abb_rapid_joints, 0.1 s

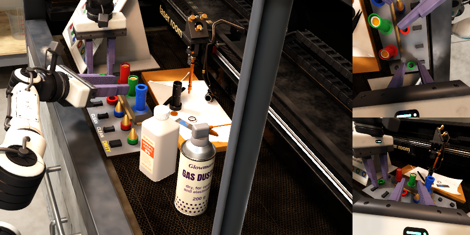R joints 66 -3 -98 100 -4 -61 -98, 438 266 78, 66 68 -32, 72 -70 0, 42. L joints 104 80 -109 115 -90 84 147, 378 390 30, 0 0 -100, -92 -39 0, 42. Torso joints 284. Base. Camera 559 -793 726, 2 82 -57, 100 3 8
T_ROB_R: MoveAbsJ [66.4,-3.4,-98.5,99.9,-4.0,-60.7,-98.0], vmax, fine, tool0;
T_ROB_R: g_MoveTo 42.5;
T_ROB_L: MoveAbsJ [103.8,80.2,-109.0,115.3,-90.3,84.1,147.5], vmax, fine, tool0;
T_ROB_L: g_MoveTo 41.7;
Set_torso [284.2];
Set_base [0.0,0.0,0.0];

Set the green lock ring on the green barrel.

T_ROB_R: MoveAbsJ [66.4,-3.5,-98.5,99.8,-4.0,-60.7,-98.0], vmax, fine, tool0;
T_ROB_L: MoveAbsJ [103.5,80.2,-109.1,115.0,-90.5,83.6,147.2], vmax, fine, tool0;
